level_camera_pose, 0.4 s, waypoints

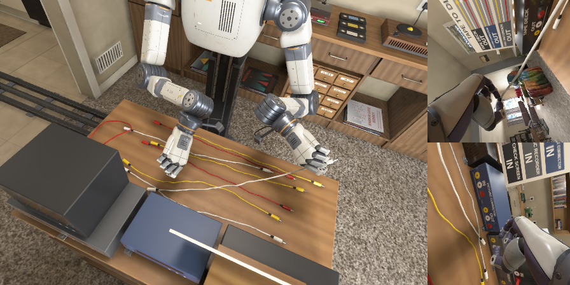R -79 666 405, -53 85 -2, 5 0 -100, 9, tips 18 29 107, 18 64 108, 6 43 75, -10 41 66, -21 39 60. L 375 539 362, 93 31 -20, 16 16 97, 1, tips 18 -35 107, 18 -57 108, 7 -45 63, -10 -43 56, -22 -42 51. Camera 1572, 8 79 61, 99 -10 0
R480666351447585498505500400009t500500500i500500500m500500500r500500500l500500500 L594635341593531480516516597001t500500500i500500500m500500500r500500500l500500500

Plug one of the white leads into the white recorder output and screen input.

R480666351447585498505500400010m500500499 L594633341593530481515516598000t500492496i501508496m500499499r500501500l501501501
